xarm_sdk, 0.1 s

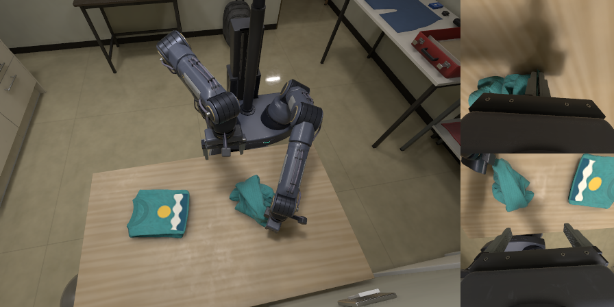R 398 -201 309, 0 0 -100, 0 -100 0, 110. L 593 -36 25, 0 0 -100, 82 -57 -1, 4. Base. Camera 803 -265 969, -51 11 -85, 19 98 1
right.set_servo_cartesian([398.2, -201.1, 308.6, -179.9, 0.1, 0.0])
right.set_gripper_position(850)
left.set_servo_cartesian([593.2, -36.2, 24.6, -179.7, 0.0, 55.0])
left.set_gripper_position(29)
base.move(0.0, 0.0, 0.0)

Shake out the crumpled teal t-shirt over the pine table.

right.set_servo_cartesian([398.2, -201.1, 308.7, -180.0, 0.0, 0.0])
left.set_servo_cartesian([592.5, -35.3, 37.7, -179.8, 0.0, 55.0])
left.set_gripper_position(39)
